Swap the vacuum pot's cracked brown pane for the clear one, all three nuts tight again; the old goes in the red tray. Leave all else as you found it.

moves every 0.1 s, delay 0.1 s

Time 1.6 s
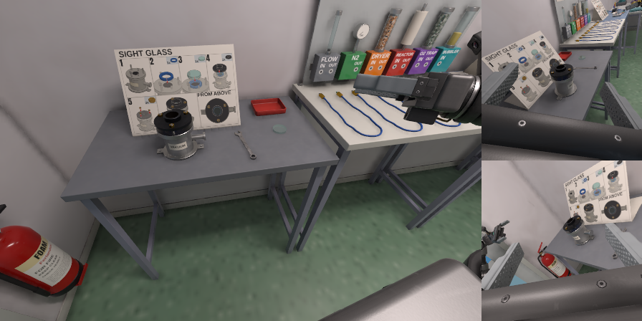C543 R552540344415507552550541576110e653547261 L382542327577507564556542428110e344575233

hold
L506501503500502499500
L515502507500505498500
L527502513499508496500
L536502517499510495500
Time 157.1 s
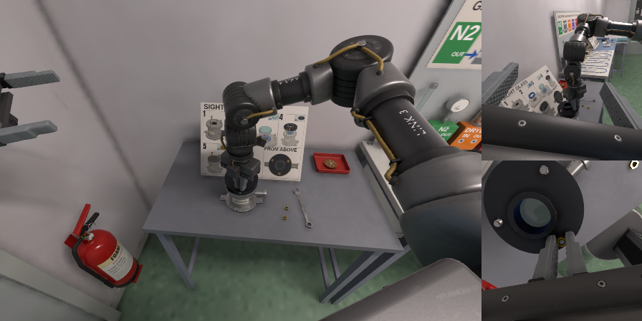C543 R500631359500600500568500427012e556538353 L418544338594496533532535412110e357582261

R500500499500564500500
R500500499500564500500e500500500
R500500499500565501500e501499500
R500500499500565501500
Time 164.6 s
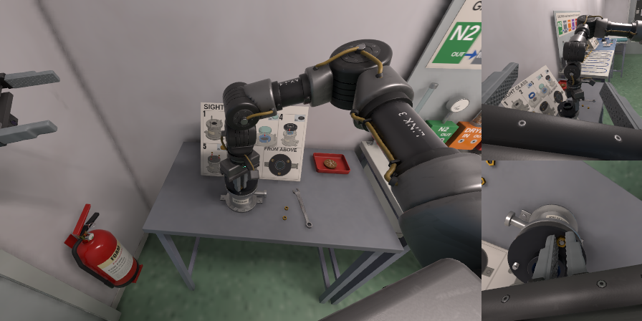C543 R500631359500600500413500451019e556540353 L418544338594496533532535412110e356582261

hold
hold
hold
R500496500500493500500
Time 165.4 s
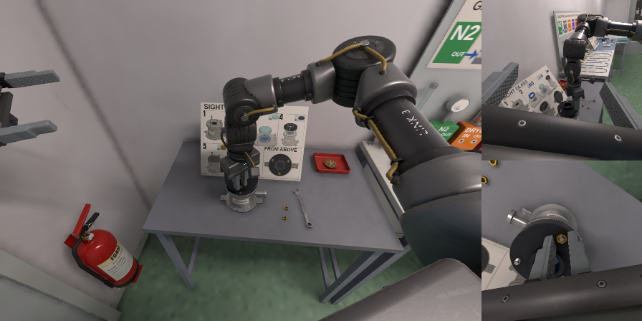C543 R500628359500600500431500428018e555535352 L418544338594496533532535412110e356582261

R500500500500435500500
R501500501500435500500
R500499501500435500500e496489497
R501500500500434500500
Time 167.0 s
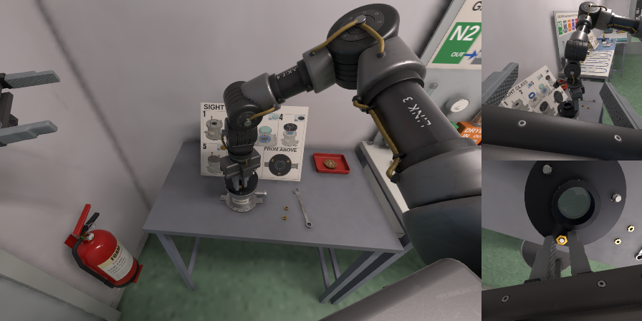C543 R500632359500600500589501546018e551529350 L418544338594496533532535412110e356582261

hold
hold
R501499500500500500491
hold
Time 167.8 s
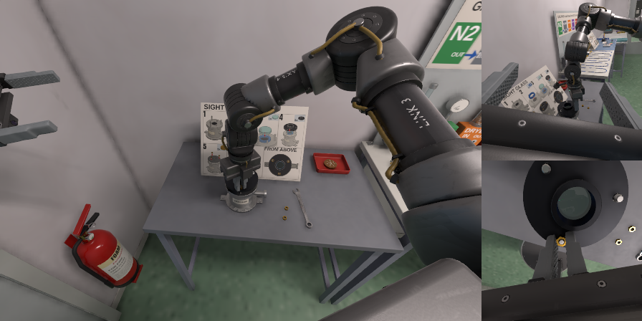C543 R500632359500600500593500536012e552529350 L418544338594496533532535412110e356582261

R500500500500555499500
R500500500500562500500e504510503
R500500500500564500500
R500500500500564500500
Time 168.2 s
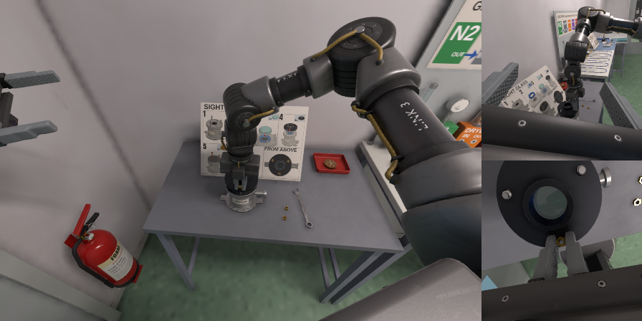C543 R500631359500600500589500455012e553533351 L418544338594496533532535412110e357582261

R501500500500564500500e505510503
R501500500500564500500
R501500500500565500500
R501500500500564500500
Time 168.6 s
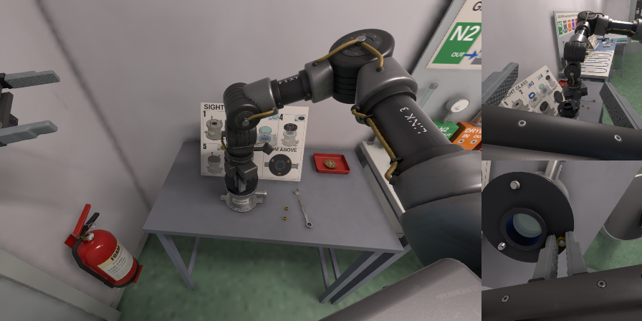C543 R500632359500600500533500405012e555537353 L418544338594496533532535412110e357582261

R501500500500563500500e502509502
R501500500500564500500e500500500
R501500500500551500500e498495499
R501500500500528500500
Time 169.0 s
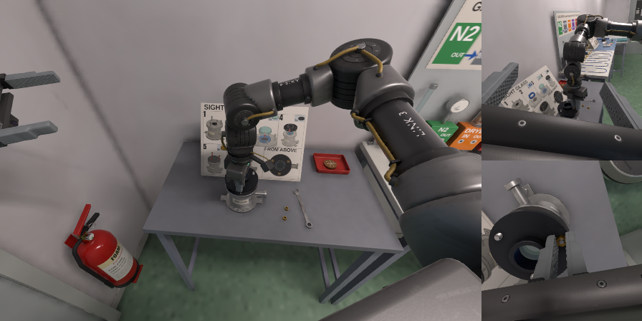C543 R500632359500600500454500411012e556539353 L418544338594496533532535412110e357582262

hold
hold
hold
R501500500500500500506
hold
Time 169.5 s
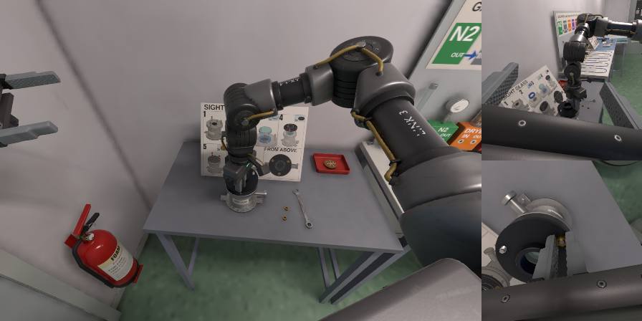C543 R500632359500600500447500415012e556539353 L418544338594496533532535412110e357583261

hold
hold
R500494500
R500484500
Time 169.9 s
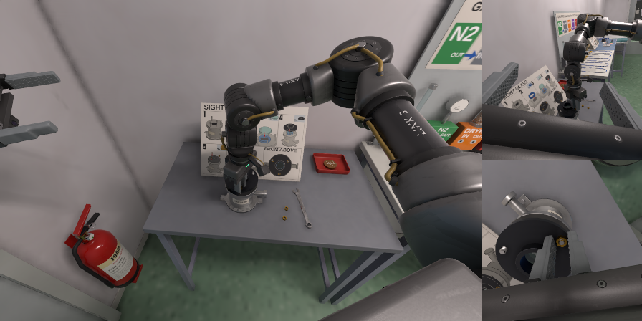C543 R500631359500600500447500415018e556538353 L418544338594496533532535412110e356582261

R505477500500496500500
R514476500500489500500
R530487500500478500504
R547505501500464500500
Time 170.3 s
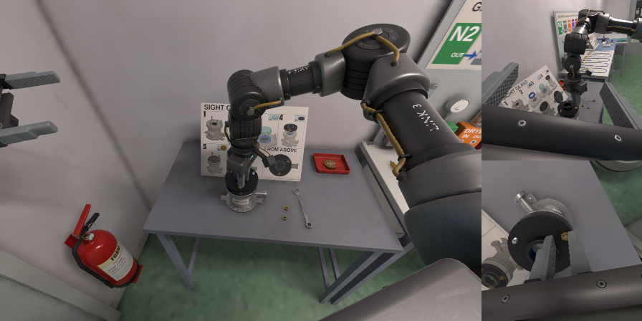C543 R508624359500600500465500406018e563533352 L418544338594496533532535412110e357583262

R557522501500453500508e548504496
R558532501500446500500
R554537501500442500504
R549542501500442500500
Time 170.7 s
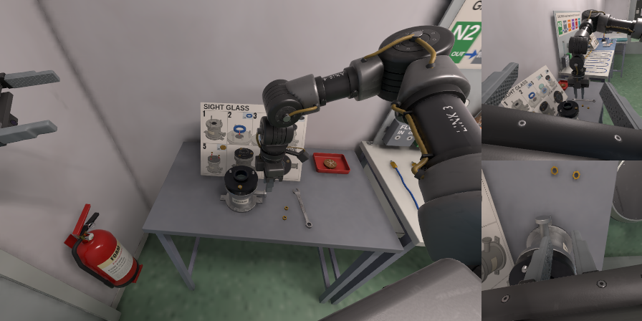C543 R527634359499600500527500404030e580536350 L418544338594496533532535412110e356582261

R543547500500445499500
R534549500501452500500e527537497
R524544500501463500500e519539498
R513534500500476500500e511532499
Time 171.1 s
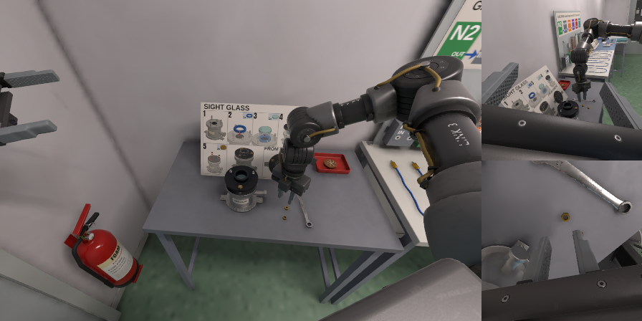C543 R542654359500600500583500444030e591550349 L418544338594496533532535412110e356583261

R505521501500487500500e503519500
hold
R500502500501499500500
hold
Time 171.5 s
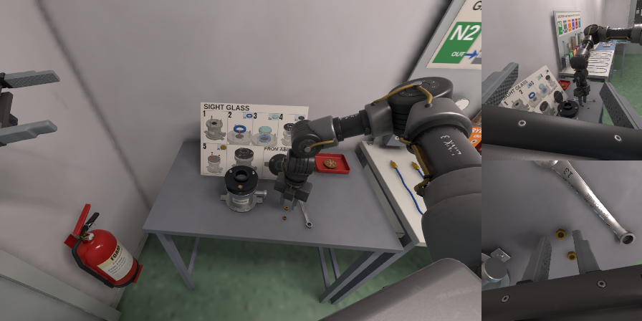C543 R543658359500600500587500451030e593555349 L418544338594496533532535412110e357582261

hold
R500505500500500500494
R499511500
R499513500
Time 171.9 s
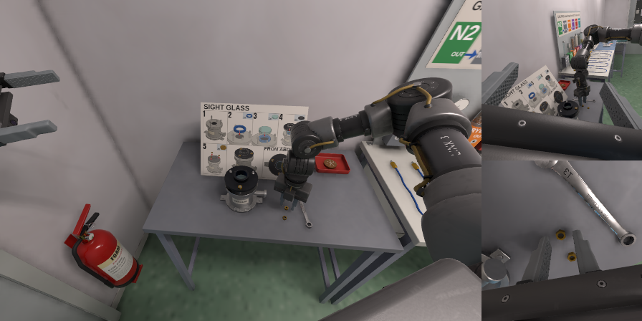C543 R542661359500600500587500451024e592556349 L418544338594496533532535412110e356582262

R500511500
R500506500
R500502500
hold
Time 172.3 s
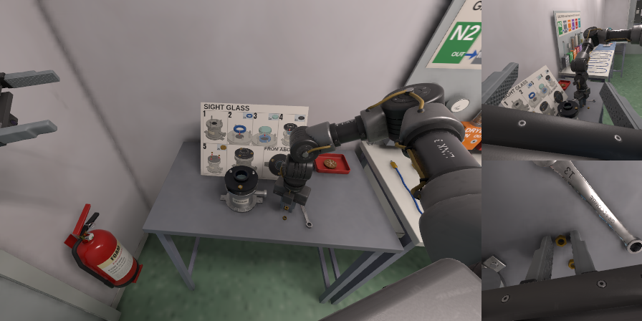C543 R542663359500600500587500451024e591558349 L418544338594496533532535412110e356582261

R500500500500499500485
hold
hold
hold
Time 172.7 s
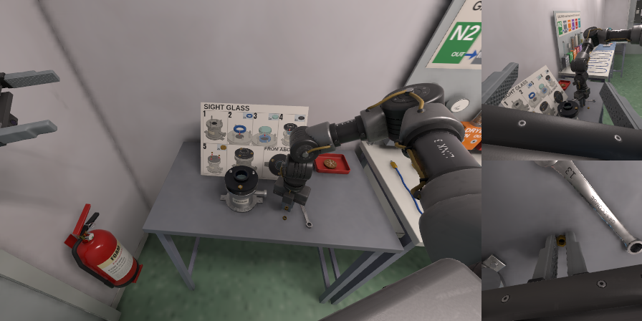C543 R542663359500600500587500451012e591558349 L418544338594496533532535412110e356582261

hold
hold
R499489500500493500500
R497478501500484500500
R493465504500469500500
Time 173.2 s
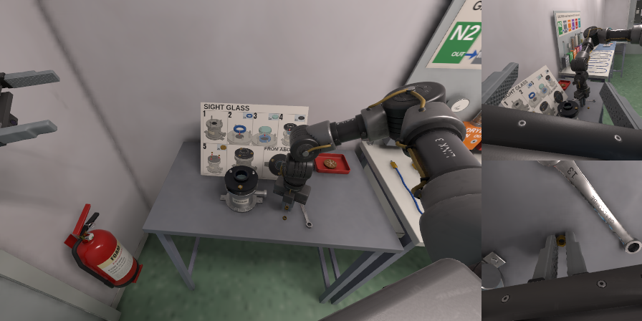C543 R542659360500600500592500460012e592556349 L418544338594496533532535412110e356582261

R489459505500456500500
R484458507500447500500e488466501
R481461509500443500500e481467502
R480465510500443499500e479470502
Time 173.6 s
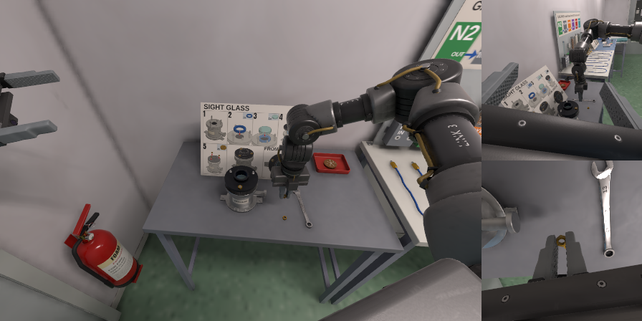C543 R536644362500600500597500525012e588544349 L418544338594496533532535412110e356582261

R479468511500443500500e478473501
R478470511500443500500e477475500
R477470511500443500500e476474499
R474470512500443500500e473474498
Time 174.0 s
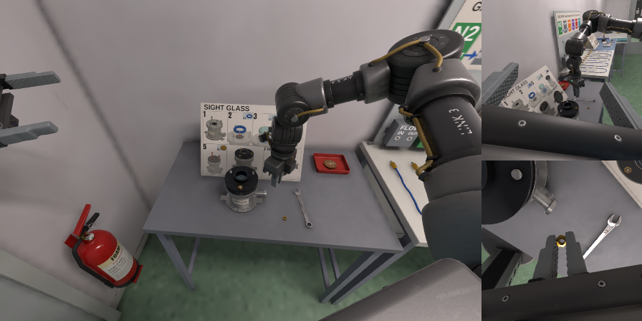C543 R528632367500600500552500586012e579533349 L418544338594496533532535412110e356582261

R471471514500443500500
R468473516500445500500
R467478517500449500500e468490500
R474491513500462500500e474500502
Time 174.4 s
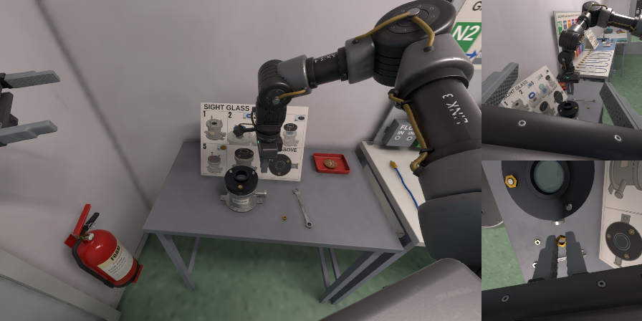C543 R516621373500600500480500598012e567525349 L418544338594496533532535412110e357582262

R483505508500476500500
R493515504500489500500
R498518502
R500516500
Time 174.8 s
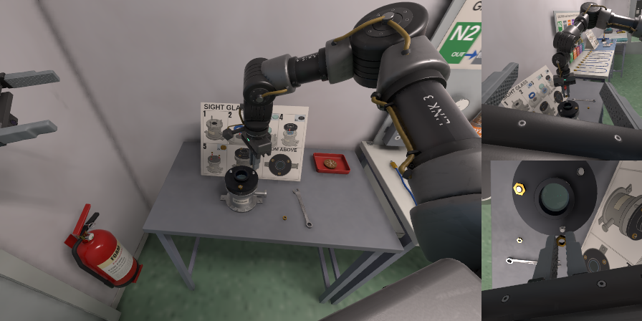C543 R511624375500600500459500591012e561528350 L418544338594496533532535412110e356582261

R500513500
R500510500
R500508500
R500508499
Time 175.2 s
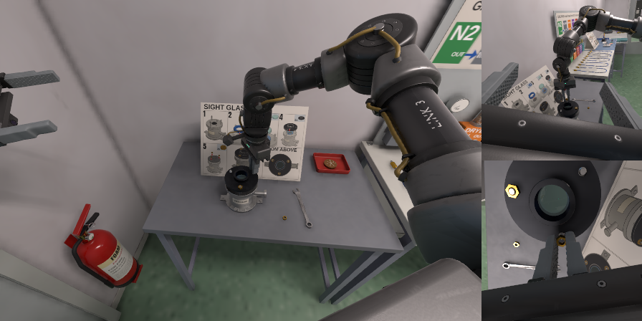C543 R511629375500600500459500591012e561531351 L418544338594496533532535412110e357582261

R500507499
R500504500500499500500
hold
hold
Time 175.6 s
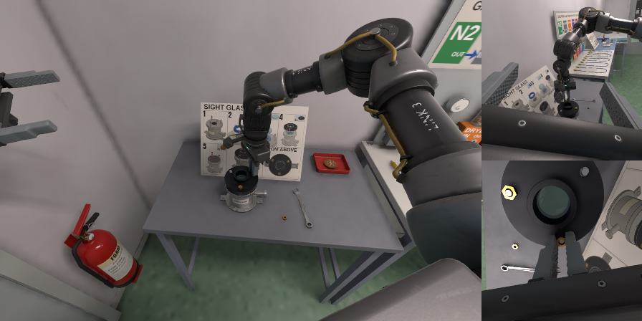C543 R511631375500600500459500591012e561532351 L418544338594496533532535412110e356582262

hold
R500501500500525500500
R500501500500550500500
R500501500500564500500
R500501500500566500500
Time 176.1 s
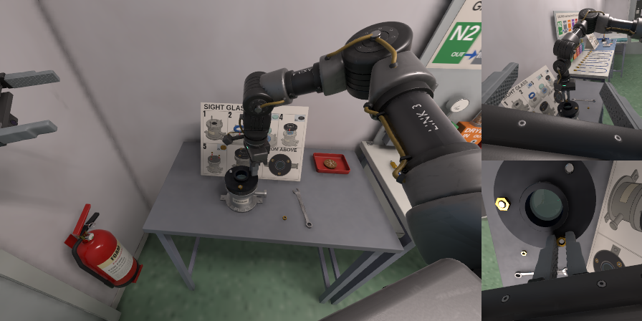C543 R511631375500600500499500600012e562536352 L418544338594496533532535412110e356582262

R500501500500566500500e506510502
R500501499500566500500
R500501499500566500500
R500501499500566500500e502504501
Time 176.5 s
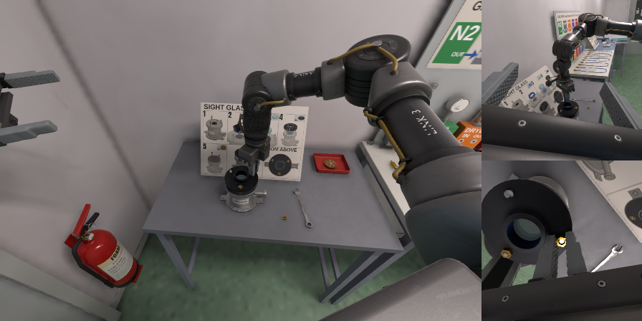C543 R511631375500600500577500564012e564540353 L418544338594496533532535412110e356582261

R500501499500566500500
R500501499500566500500e498499500
R500501499500566500500e500501500
R500501499500566500500e499496499
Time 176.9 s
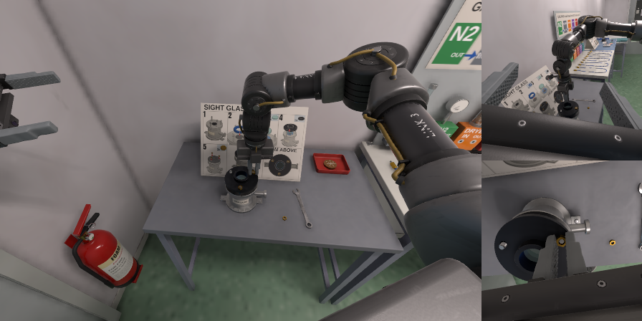C543 R511631375500600500598500480012e564540353 L418544338594496533532535412110e356583261

R500501500500566501500
R500501500500565501500e500499500
R500501500499566500500e499499500
R500501500499566500500e499500500
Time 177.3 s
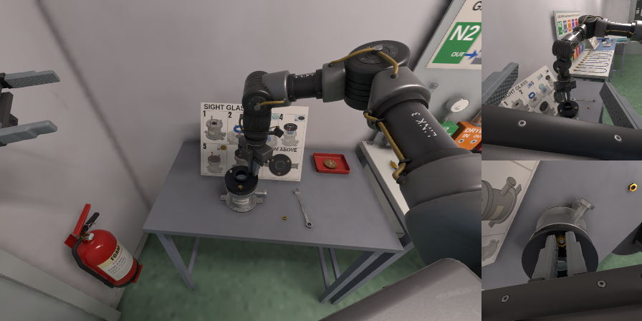C543 R511631375500600501546501411012e564540353 L418544338594496533532535412110e356582261

R500501500500566500500e500501500
R500501500500565500500
R500501500500566500500e500499500
R500501500500566501500
